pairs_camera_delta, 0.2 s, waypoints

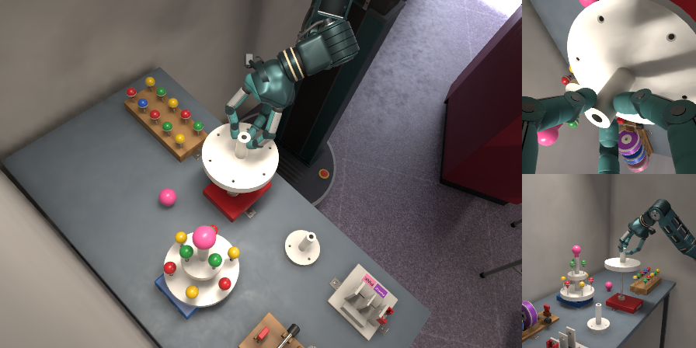R -28 -76 773, -42 75 51, 91 31 29, 20, tips 0 -21 152, 12 7 151, -17 10 152. Camera 913, 15 -46 -87

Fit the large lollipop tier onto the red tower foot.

position x=-5 y=+15 z=+30 rotation rx=-0.1 ry=+0.1 rz=+0.4 grip=-15 thumb thumb_x=-1 thumb_y=+9 thumb_z=-4 index index_x=+0 index_y=-1 index_z=+0 middle middle_x=+9 middle_y=-11 middle_z=-5
